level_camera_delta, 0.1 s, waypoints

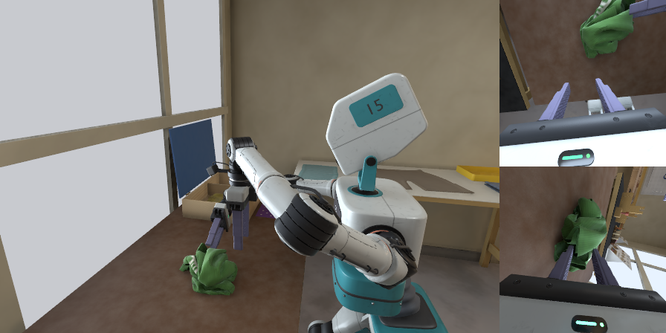R -144 569 907, -22 42 -88, -10 -91 -41, 44. L -21 403 687, 0 100 0, 21 0 98, 60. Base. Camera 631, 0 27 96, 100 0 0

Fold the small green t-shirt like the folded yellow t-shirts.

R496506484500500500500 L500500500500500500500 B500500500
